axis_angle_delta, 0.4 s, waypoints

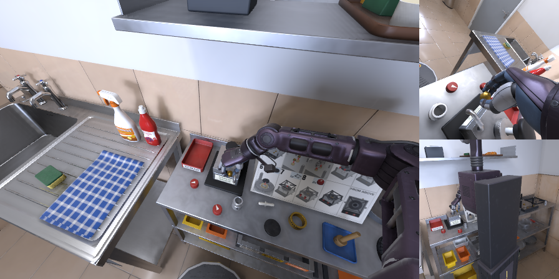R 434 -52 174, 1 0 -100, -5 100 0, 12, tips 13 26 104, 20 50 105, 6 51 105, -9 35 47, -18 35 43. Base. Camera 130 2 678, 67 4 -74, 5 -100 0

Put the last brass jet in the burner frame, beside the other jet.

position: -0.1 -8.5 0.8; rotation: 0.03 0.06 1.00 5.6; gripper: 0.0; thumb: 0.1 1.4 -0.5; index: -0.2 -0.6 -0.2; middle: 0.0 -0.7 -0.3; ring: 0.1 -0.1 0.0; little: 0.1 -0.1 0.0
base: 0.0 0.1 0.0
